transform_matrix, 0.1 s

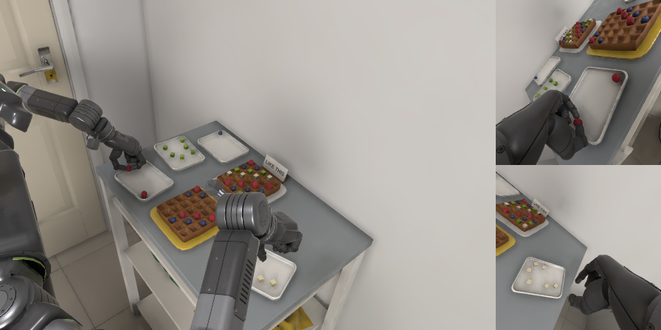R 491 -280 174, 0 0 -100, 98 18 0, 12, tips 15 27 125, 15 66 126, 6 44 74, -10 40 66, -22 39 60. L 366 295 15, -6 3 -100, -95 29 7, 4, tips 18 -32 106, 18 -59 108, 7 -43 70, -10 -41 62, -21 -40 56. Base. Camera 145 -672 827, 44 63 -63, 85 -53 6
right matrix: -0.179 0.984 -0.003 0.491 0.984 0.179 0.004 -0.280 0.004 -0.002 -1.000 0.174; gripper: 0.012; thumb: 0.015 0.027 0.125; index: 0.015 0.066 0.126; middle: 0.006 0.044 0.074; ring: -0.010 0.040 0.066; little: -0.022 0.039 0.060
left matrix: -0.290 -0.955 -0.063 0.366 -0.957 0.289 0.026 0.295 -0.006 0.068 -0.998 0.015; gripper: 0.004; thumb: 0.018 -0.032 0.106; index: 0.018 -0.059 0.108; middle: 0.007 -0.043 0.070; ring: -0.010 -0.041 0.062; little: -0.021 -0.040 0.056
base: 0.000 0.000 0.000

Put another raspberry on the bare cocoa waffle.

right matrix: -0.179 0.984 -0.003 0.491 0.984 0.179 0.003 -0.280 0.004 -0.002 -1.000 0.174; thumb: 0.015 0.028 0.124; little: -0.021 0.039 0.060
left matrix: -0.269 -0.962 -0.049 0.368 -0.963 0.268 0.020 0.272 -0.006 0.053 -0.999 0.045; gripper: 0.003; thumb: 0.018 -0.033 0.106; index: 0.018 -0.058 0.107; ring: -0.010 -0.041 0.061
